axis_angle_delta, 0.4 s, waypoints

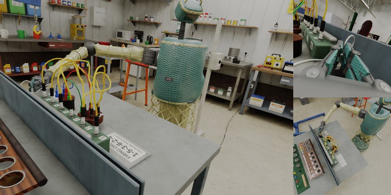R 837 -571 108, 82 57 4, 57 -82 2, 10. Base. Camera 1484 377 467, -87 -36 -34, -42 90 11

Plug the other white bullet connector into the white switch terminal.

position: 0.1 -0.1 -1.7; rotation: -0.44 0.90 -0.01 2.0; gripper: 0.0
base: 0.0 0.0 0.0
